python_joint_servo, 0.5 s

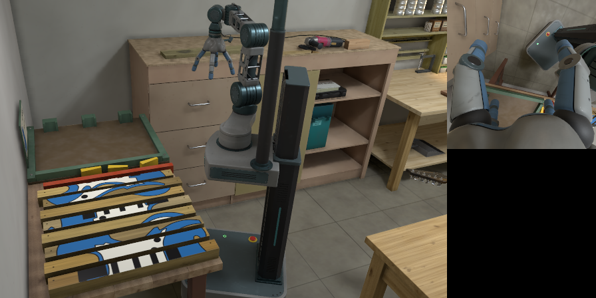R joints 99 -40 -13 103 -55 90 -94, 201 -329 1129, 0 0 -100, 0 100 0, 160, tips 0 -93 158, 93 0 158, 0 93 158, -93 0 158. Torso joints 579. Base. Camera -5 1566 1770, 6 -87 -49, -99 -10 6
arm.servo_j([1.733, -0.696, -0.233, 1.803, -0.964, 1.573, -1.642])
arm.gripper.move(0.160)
arm.move_thumb(0.000, -0.093, 0.158)
arm.move_index(0.093, 0.000, 0.158)
arm.move_middle(0.000, 0.093, 0.158)
arm.move_ring(-0.093, 0.000, 0.158)
torso.move(0.579)
base.move(0.000, 0.000, 0.000)

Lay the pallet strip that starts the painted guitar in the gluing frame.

arm.servo_j([1.735, -0.697, -0.233, 1.804, -0.966, 1.571, -1.642])
base.move(0.009, 0.000, 0.018)
